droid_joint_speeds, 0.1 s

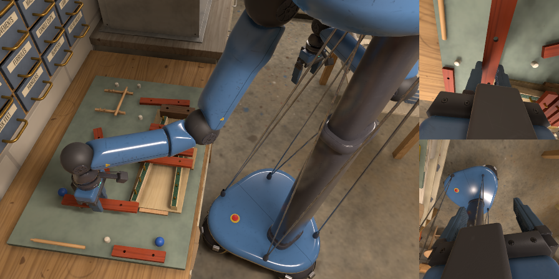R joints 3 -40 142 0 -102 1, 195 -223 127, 0 0 -100, -7 -100 0, 94. L joints 76 17 84 0 -101 -30, 191 664 93, 0 1 -100, 72 -69 -1, 29. Torso joints 770. Base. Camera -307 695 930, 46 -41 -79, -62 -79 4

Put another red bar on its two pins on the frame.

[0.03, 0.00, 0.00, 0.00, 0.01, -0.03, 0.00, 0.10, -0.67, 0.98, 0.00, -0.31, -0.13, 1.00, 0.000, 0.000, 0.000, 0.00]
